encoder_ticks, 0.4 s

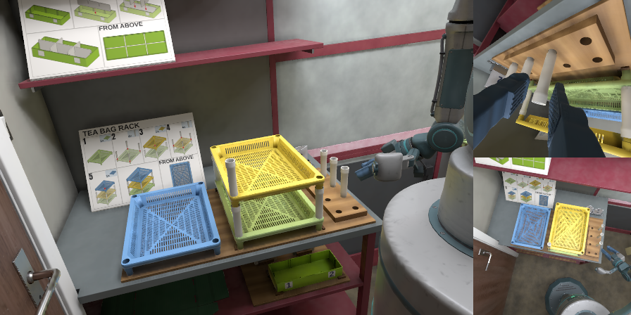R joints 51 59 121 -75 -50 0, 461 -245 129, 71 30 -64, -39 92 0, 30. Torso joints 409. Base. Camera -104 452 612, 81 -41 -42, -49 -87 -10
2633,2714,3429,1199,1477,2047,30,409,0,0,2048

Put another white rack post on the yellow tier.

2609,2734,3412,1225,1476,2043,30,409,0,0,2048
